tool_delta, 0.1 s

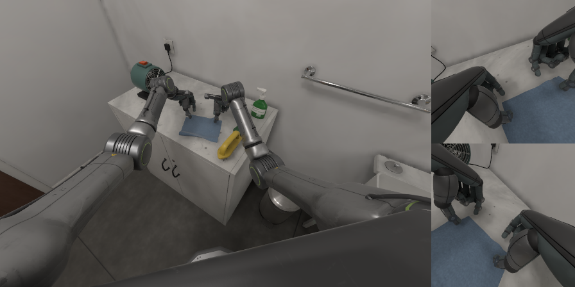R -1 579 669, -21 98 -4, -4 3 100, 29, tips 18 23 148, 18 89 149, 7 52 89, -12 48 79, -25 46 71. L -130 580 703, 19 98 -8, -28 -3 -96, 25, tips 18 -26 148, 18 -86 149, 8 -52 89, -12 -48 78, -25 -47 71. Camera 611, 0 77 64, 100 0 0

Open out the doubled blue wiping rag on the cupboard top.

R497501512500499499499t500501500i500498500m500500499r500500500l500500500 L497501511500500500501t499500500i500500500m500500501r500500500l501500500
